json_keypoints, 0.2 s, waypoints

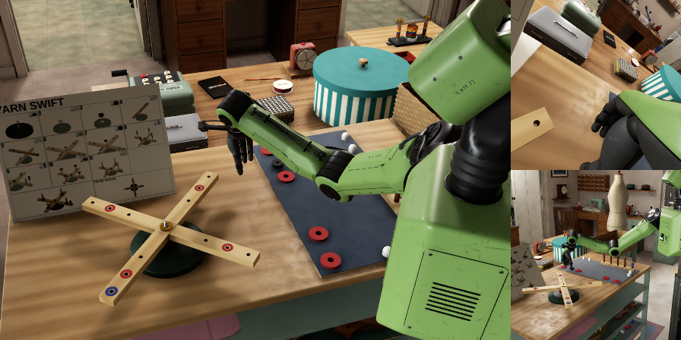R 549 -474 106, -17 11 -98, 35 -92 -17, 46, tips 15 17 124, 21 77 125, 4 78 125, -12 78 122. Base. Camera 126 582 947, 27 -75 -60, -94 -34 1
{"arm": {"points": [569.3, -487.2, 223.6, 537.9, -443.4, 111.5, 560.7, -504.1, 100.6], "thumb": [15.2, 16.6, 124.4], "index": [20.9, 77.2, 125.4], "middle": [4.1, 77.6, 125.1], "ring": [-12.4, 78.0, 121.7]}, "base": [0.0, 0.0, 0.000]}

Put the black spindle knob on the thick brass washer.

{"arm": {"points": [548.9, -527.3, 221.1, 526.2, -483.4, 106.8, 540.1, -547.9, 98.6], "thumb": [15.3, 15.9, 124.4], "index": [20.9, 77.5, 125.4], "middle": [4.1, 77.8, 125.1], "ring": [-12.4, 77.8, 121.6]}}
